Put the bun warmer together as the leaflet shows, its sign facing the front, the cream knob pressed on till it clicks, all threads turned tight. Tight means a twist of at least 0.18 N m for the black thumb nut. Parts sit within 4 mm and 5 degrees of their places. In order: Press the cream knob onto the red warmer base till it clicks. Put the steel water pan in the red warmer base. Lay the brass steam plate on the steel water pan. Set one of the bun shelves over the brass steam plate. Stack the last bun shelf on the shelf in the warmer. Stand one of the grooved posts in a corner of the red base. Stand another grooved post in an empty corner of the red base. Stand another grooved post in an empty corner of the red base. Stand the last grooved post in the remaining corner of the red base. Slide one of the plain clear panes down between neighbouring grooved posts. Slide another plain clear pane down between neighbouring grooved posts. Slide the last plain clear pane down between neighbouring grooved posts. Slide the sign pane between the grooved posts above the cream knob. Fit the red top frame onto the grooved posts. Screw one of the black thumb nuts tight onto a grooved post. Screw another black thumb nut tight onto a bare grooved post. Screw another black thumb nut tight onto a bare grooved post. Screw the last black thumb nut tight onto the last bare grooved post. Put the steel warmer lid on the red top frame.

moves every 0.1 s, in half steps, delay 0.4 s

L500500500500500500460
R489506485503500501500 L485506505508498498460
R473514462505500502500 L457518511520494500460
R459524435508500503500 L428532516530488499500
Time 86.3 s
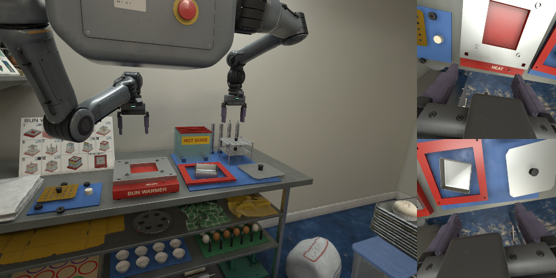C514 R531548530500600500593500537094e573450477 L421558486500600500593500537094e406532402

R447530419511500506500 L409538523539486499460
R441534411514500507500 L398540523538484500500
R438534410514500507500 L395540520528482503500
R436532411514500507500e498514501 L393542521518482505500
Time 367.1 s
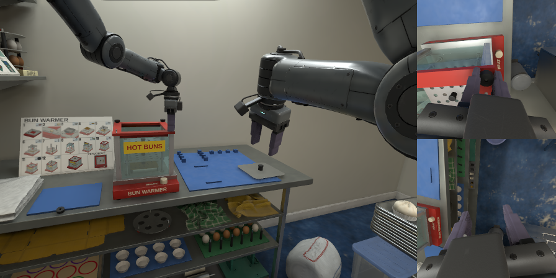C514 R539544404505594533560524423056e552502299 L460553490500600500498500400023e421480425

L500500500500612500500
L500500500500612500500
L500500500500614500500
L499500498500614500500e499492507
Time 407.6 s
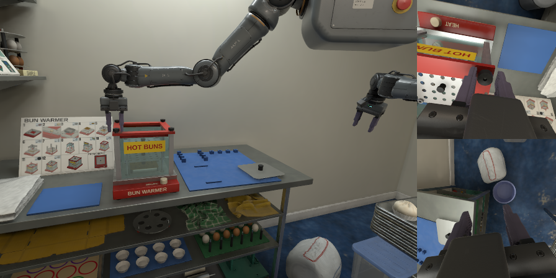C514 R678544507504594533560524424056e692502402 L408552471500600501407500463034e497493466

L500500500500500500493
L500500500500500500504
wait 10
L500500500500548500500
L500500500500596500500
L500500500500610500500
L500500500498610501500
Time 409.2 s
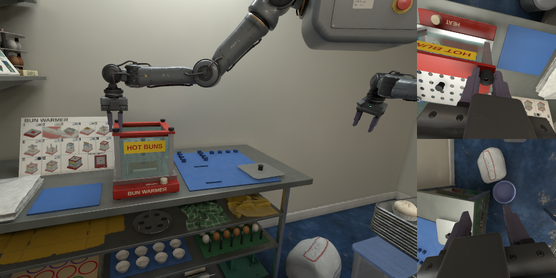C514 R678544507504594533560524424056e692502402 L408553471500600500407500462025e497493466

L500500500499612503500
L500500500500612500500
L498500501500610500500
L498500501500610500500e490492487
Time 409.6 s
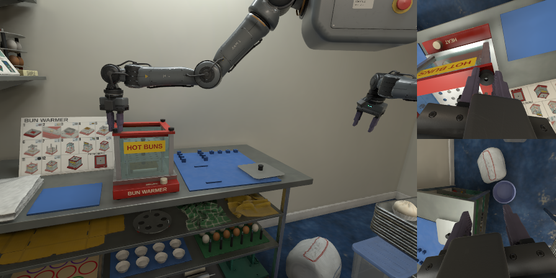C514 R678544507504594533560524424056e692502402 L408553471500600501402500518025e498495465

L500500500500610500500
L499500498501610502500
L499500498499610503500
L497500499498610501500e478478482
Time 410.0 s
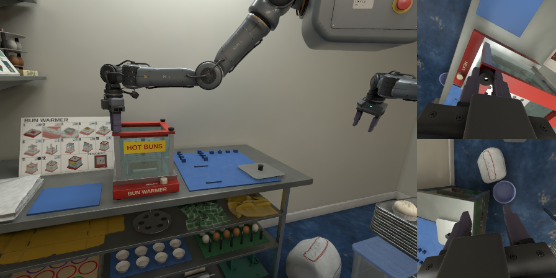C514 R678544507504594533560524424056e692502402 L408553471500600500449500586025e498495463

L498500501498610501500
L500500500498612501500
L499500498498612501500
L497500499498610501500
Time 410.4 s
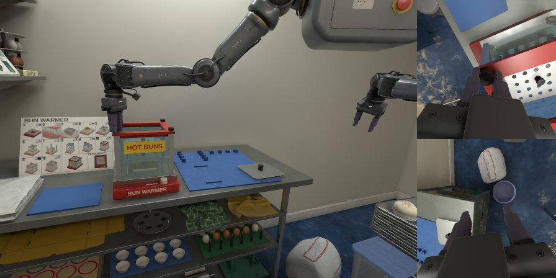C514 R678544507504594533560524424056e692502402 L408553471500600501531499595025e496493460

L497500499500610500500
L498500501501610502500
L500500500499610503500
L500500500499610503500
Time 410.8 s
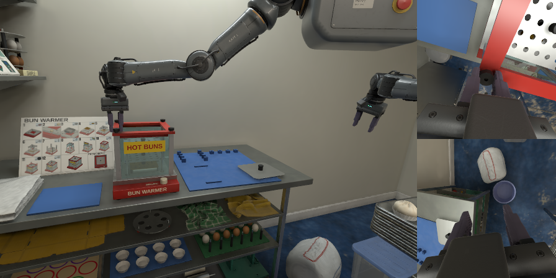C514 R678544507504594533560524424056e692502402 L408553471500600500592500538025e490487456

L500500500501610502500
L500500500500612500500
L500500500500612500500
L500500500501610502500e491484495
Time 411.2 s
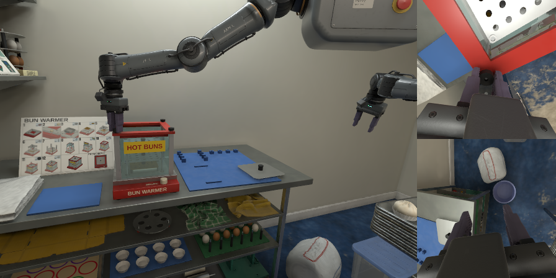C514 R678544507504594533560524424056e692502402 L408553471500600500590500456025e483478451

L499500498499610503500
L499500498499610503500
L500500500500610500500
L500500500498612501500e489484505
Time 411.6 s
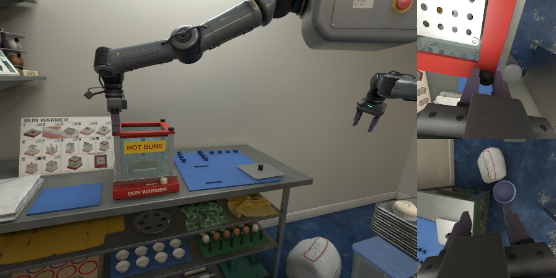C514 R678544507504594533560524424056e692502402 L408553471500600500525500403025e479471450

L499500498498612501500
L499500498498604501510
L499500498498564501509
hold
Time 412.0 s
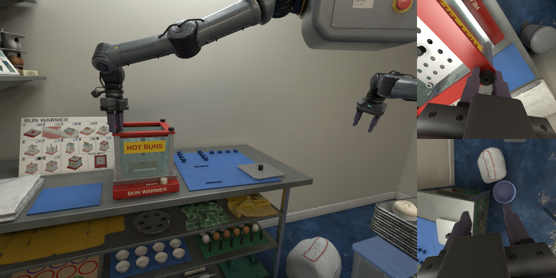C514 R678544507504594533560524424056e692502402 L408553471500600501445501417025e477467449

hold
hold
L498500501501500502500
L498500501501492502500
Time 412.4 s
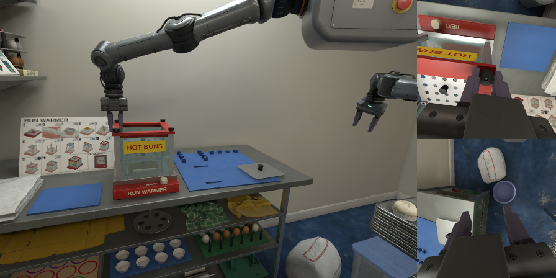C514 R678544507504594533560524424056e692502402 L408553471500600500404500472025e475464450

L500500500500452500500e504512500
L501500502500408500500
L501500502500390500500
L500500500500388500500
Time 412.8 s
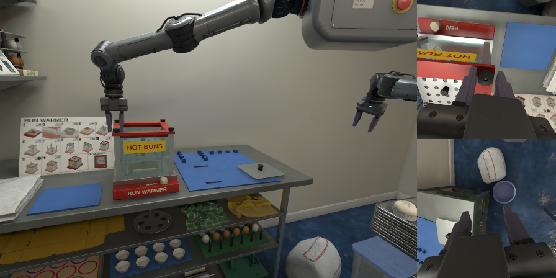C514 R678544507504594533560524424056e692502402 L408553471500600500404500473034e475464449

L500500500502386499500e510520502
L500500500502386499500
L502502499499386498500
L498500501500386500500e513526505
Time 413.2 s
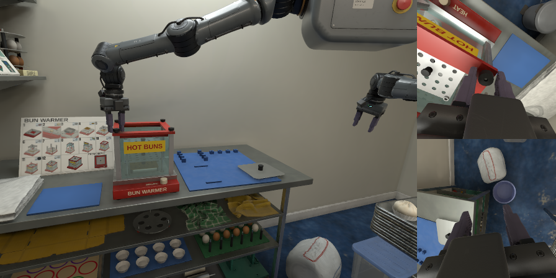C514 R678544507504594533560524424056e692502402 L408553471500600500434500425034e477467449

L500500500500386500500
L502502499500386500500
L498500501500386500500e520532510
L500500500500386500500
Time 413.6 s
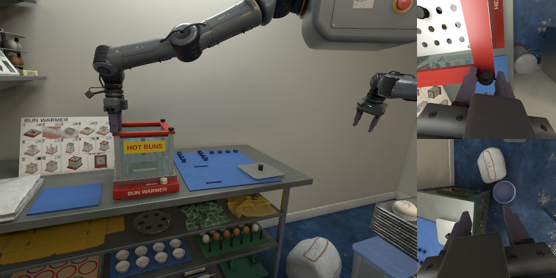C514 R678544507504594533560524424056e692502402 L408553471500600500515500401034e479471449

L502502499499386498500
L500500500500386500500
L498498501500388500500e531540523
L500502500500386500500
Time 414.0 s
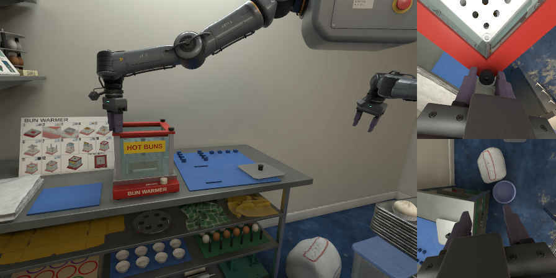C514 R678544507504594533560524424056e692502402 L408553471500600501585501448034e483477451

L500502500500386500500
L500500500500388500500
L500500500500388500500
L500500500500388500500
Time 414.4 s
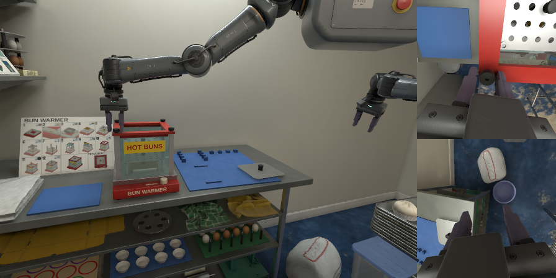C514 R678544507504594533560524424056e692502402 L408553471500600500595500533034e488485455

L500500500500386500500
L498500501500386500500
L500500500500388500500
L499500498500388500500
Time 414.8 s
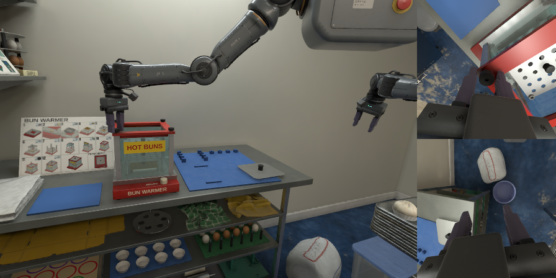C514 R678544507504594533560524424056e692502402 L408553471500600501536499593034e495492459

L500500500500388500500
L500500500499386498500
L500500500499386498500
L500500500500388500500
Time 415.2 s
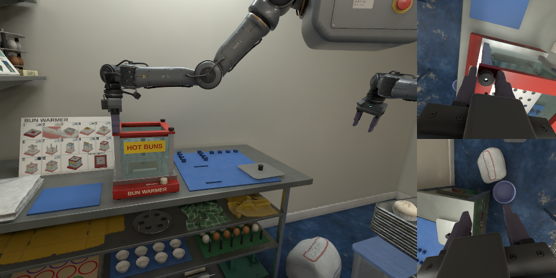C514 R678544507504594533560524424056e692502402 L408553471500600501451499587034e498495462

L500500500500388500500
L500500500500394500485e493492508
L497498499498434501500
hold
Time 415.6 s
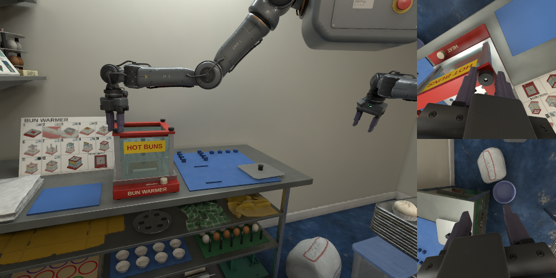C514 R678544507504594533560524424056e692502402 L408553471500600501402500518034e498495465

L500500500
hold
hold
L499500498500548500495
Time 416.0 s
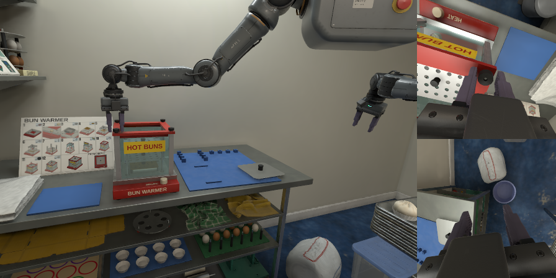C514 R678544507504594533560524424056e692502402 L408553471500600500414500449027e497493467

L497500499500598500500
L497500499500614500500
L499500498498616501500
L499500498498616501500
L499500498498618501500
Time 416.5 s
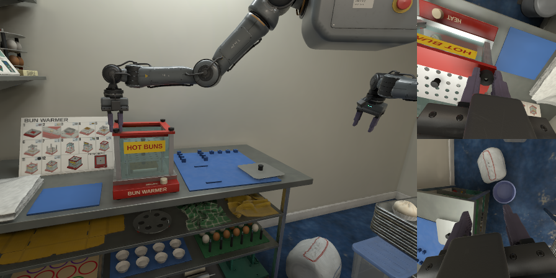C514 R678544507504594533560524424056e692502402 L408553471500600500408500462024e497493466

L499500498499618503500
L499500498498616501500
L499500498498616501500
L499500498500616500500
